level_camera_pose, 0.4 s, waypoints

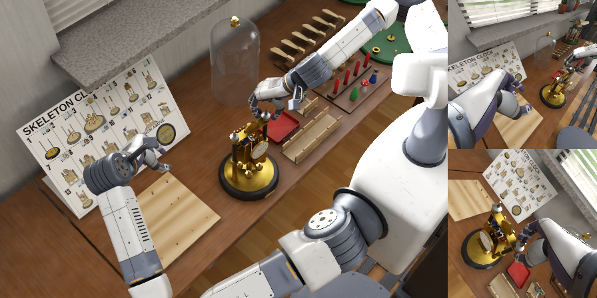R 96 1065 890, -2 100 1, -94 -2 34, 29, tips 15 24 124, 24 69 125, 7 69 125, -10 41 65, -21 39 58. L -164 959 667, 54 82 19, 34 0 -94, 21, tips 16 -22 124, 15 -72 126, 6 -43 74, -10 -40 66, -21 -39 59. Base. Camera 1322, -2 81 59, 100 2 0
R524766473498600501406498534029t500500500i500500500m500500500r500500500l500500500 L459740417554582519534500406021t500500500i500500500m500500500r500500500l500500500 B500500500

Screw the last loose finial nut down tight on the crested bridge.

R524766472498600501406498535018t500506500i500494500m500495500r500499501l500500501
